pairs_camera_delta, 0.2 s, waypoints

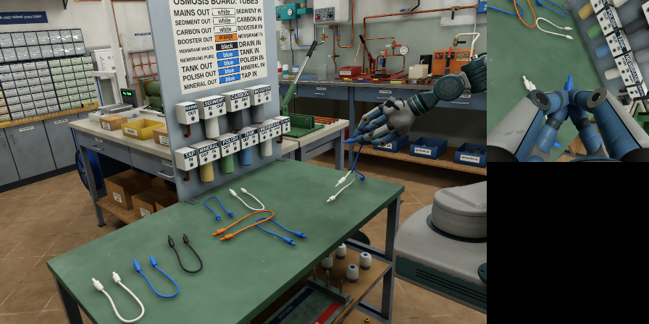R 359 -77 1073, -70 45 55, 34 -46 82, 1, tips 0 -8 160, 11 0 160, 0 12 157, -13 0 159. Base. Camera 538, -8 -94 -34

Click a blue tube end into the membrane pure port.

position x=+0 y=+0 z=+0 grip=-1 thumb thumb_x=+0 thumb_y=+13 thumb_z=-7 index index_x=-18 index_y=+0 index_z=-9 middle middle_x=+0 middle_y=-11 middle_z=-5 ring ring_x=+13 ring_y=+0 ring_z=-7 | base forward=+0 left=+0 turn_left=+0.0
